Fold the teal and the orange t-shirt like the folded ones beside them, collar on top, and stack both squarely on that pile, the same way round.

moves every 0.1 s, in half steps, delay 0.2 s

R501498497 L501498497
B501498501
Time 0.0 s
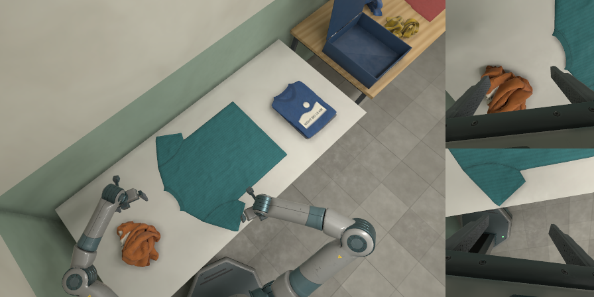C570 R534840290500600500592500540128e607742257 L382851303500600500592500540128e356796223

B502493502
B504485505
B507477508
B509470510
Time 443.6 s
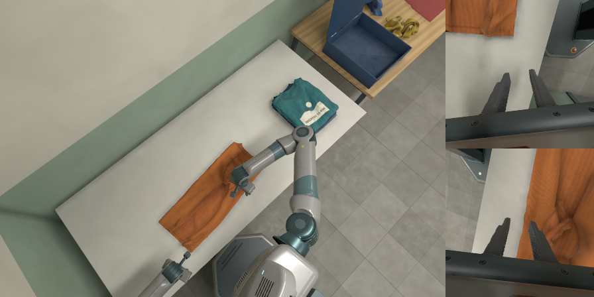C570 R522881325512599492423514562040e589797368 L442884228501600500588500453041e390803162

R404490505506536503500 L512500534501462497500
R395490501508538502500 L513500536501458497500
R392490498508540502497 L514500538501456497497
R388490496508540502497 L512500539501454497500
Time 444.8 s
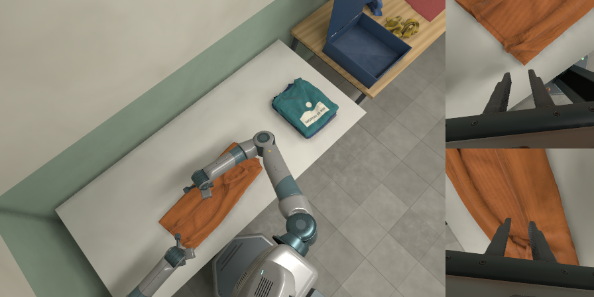C570 R474877324507600497473504596037e544804365 L447885245505600503598494520038e393813175

R404496466508542502500 L508502518500452496500
R405496461509542504500 L506504515503452496500
R408496457509542504500 L505504513503454496500
R412498453508542502500 L505504509503454496500
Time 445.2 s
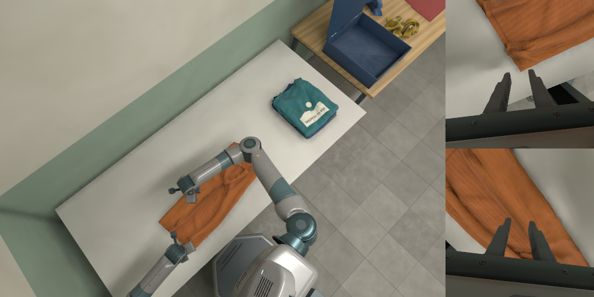C570 R455877318506600501500499600037e529807359 L448885249506600505587492549038e394816177

R416498451508542502500 L504504507501456497500
R418502447508540502500 L504506503501464497500
R419506444508538502500e413504434 L504506503501474497500
R419516440505536502500 L503510501
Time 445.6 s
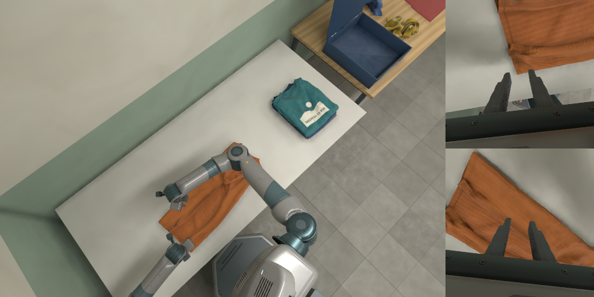C570 R442877312505600503521496598037e514808350 L448886250507600507574490567038e396820176

R420524437505534502500 L503512501
R422536438504532503500 L502516499500498500500
R425544439504530503500 L502518499
R432546444504528503500 L502520499
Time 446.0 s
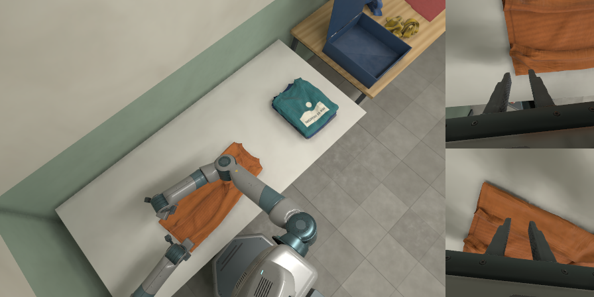C570 R427880301506600506543492590037e500810338 L448888251507599508565489575038e397822175

R437544448504526503500 L503518501
R447540454504522503500 L503516501e501500502
R455536461504518503500 L503514501
R465528469504514503500 L503510501
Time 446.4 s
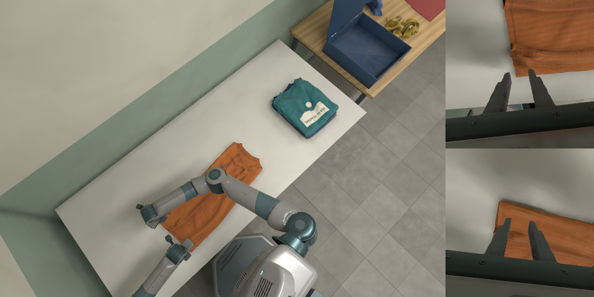C570 R416888292507600507557490582037e490813324 L448891251507599508565489575038e398824174

R472522474501512502500 L503508501
R480514481501510502500 L504506500
R488508486
R494504494
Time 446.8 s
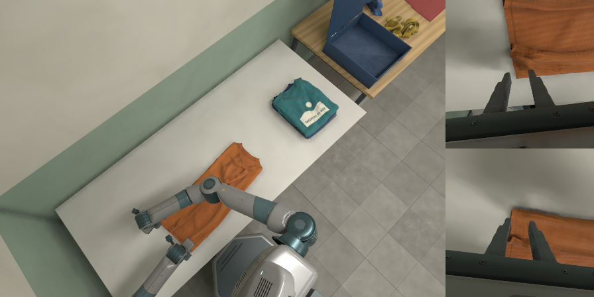C570 R410893287507599508564489576037e484815313 L448893251507599508565489575038e398824174

hold
hold
hold
hold
hold
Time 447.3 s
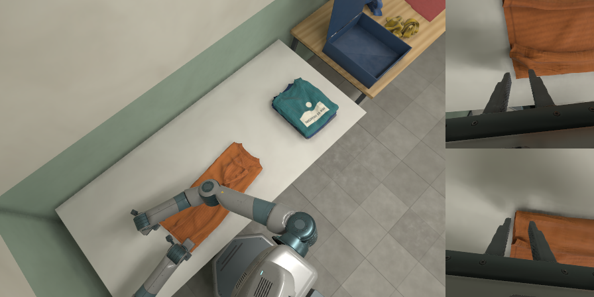C570 R408894285507599508565489575037e482815310 L448894251507599508565489575038e398824174

R504498500
R505498502
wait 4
R505516497 L503518501
R505534497 L503536501
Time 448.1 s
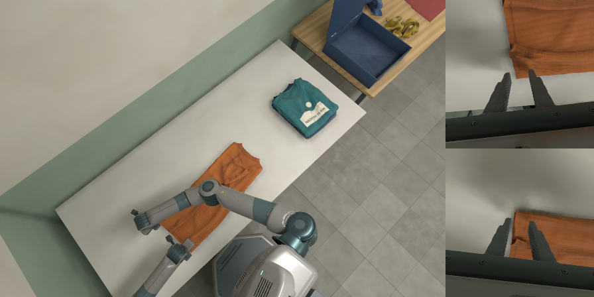C570 R408894286507599508565489575037e483816311 L448894251507599508565489575038e398824174

R507548496 L503552501
R506550499 L504552503
R506538499e498512485 L504538503
hold
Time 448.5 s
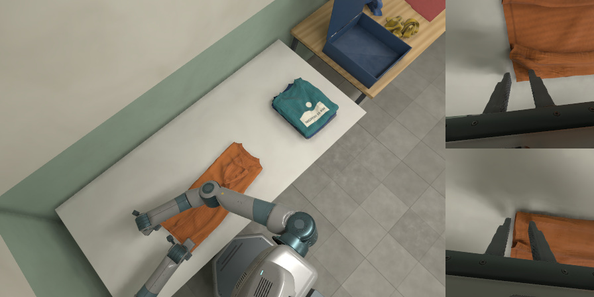C570 R409898285507599508565489575037e483818309 L448899251507599508565489575038e400826174

hold
hold
hold
L502498499
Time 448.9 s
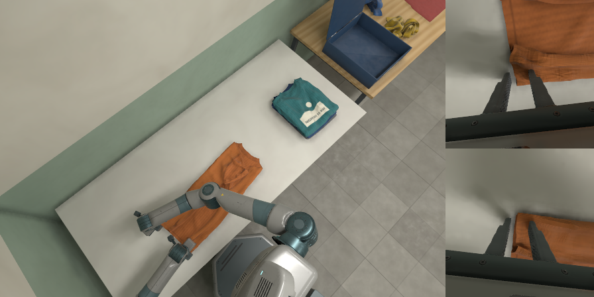C570 R409903285507599508565489575037e483819308 L449904251507599508565489575038e401828173

hold
R503498501
R503504501 L503504501
R503510501 L503506501
R504510500
R504508500 L502500499
R504506500
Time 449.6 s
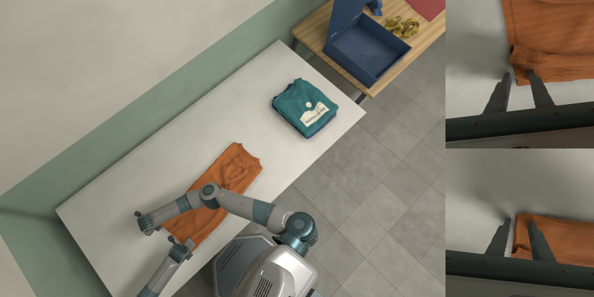C570 R409905285507599508565489575037e483820308 L449904251507599508565489575038e401829173

L502500499
hold
L503502501
hold
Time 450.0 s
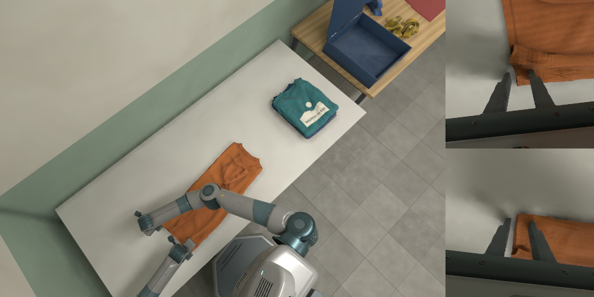C570 R409905285507599508565490575037e483820307 L449904251507599508565489575038e401829173

hold
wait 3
R504502500 L503500501
R505502502502502499495 L503502501500498500495
L504502503
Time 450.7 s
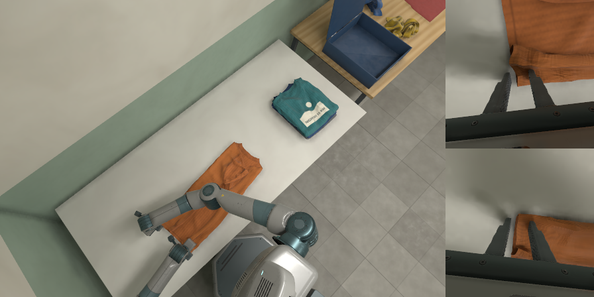C570 R409905285507599508565490575037e483820307 L449905251507599508565489575038e401829173

R506502503504502498496 L504500503502500499496
R507502505 L505500504502500499500
R507502505503500496494 L506500503502500499496
R510502506504500495500 L507500505504500498500
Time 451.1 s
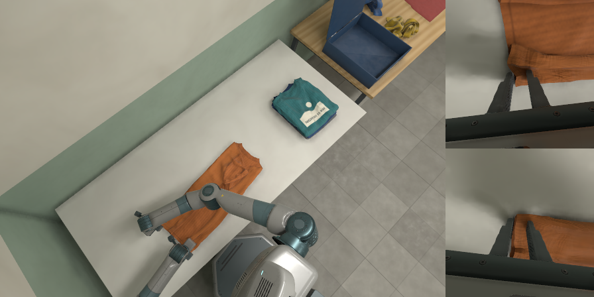C570 R409905285507599509566488575029e483820307 L449905251507599509565489575029e402829173

R507502505504500495497 L507500505504500498494
R510502506504500495500 L507500505504500495500
R510502506504500495494 L505502504504500495497
R511502508504500495500 L506502506504500495500
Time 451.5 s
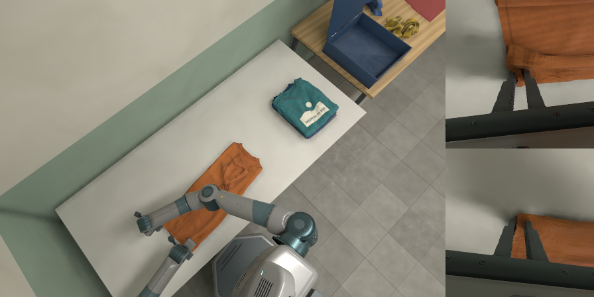C570 R410905286509599511565486574021e482820306 L450905252509599511565486575019e402830172

R508500507506500494497 L506500506504500495495
R508502507506500494500 L507500505506500494500
R507502505506500494494 L505500502506500494494
R507502505505500497494 L504500503505500497494
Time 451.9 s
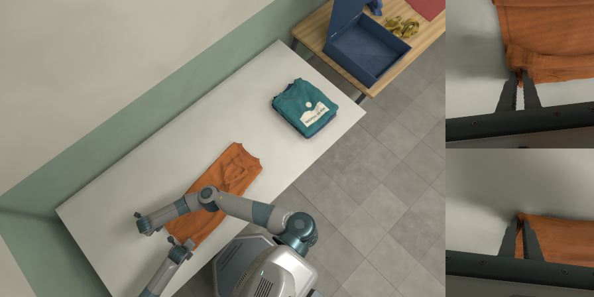C570 R411905287512598514565482574013e481819304 L450905253511598513564483575012e402830171

R505502502 L503502501
hold
hold
L503502501500500500490
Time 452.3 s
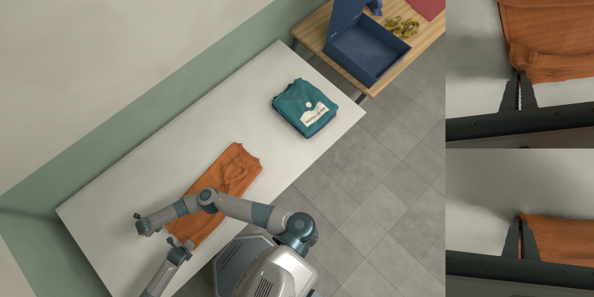C570 R411905287514598516564479573006e480819302 L450905253513598516564479574006e402830169

hold
hold
R504504503
hold
R504502503
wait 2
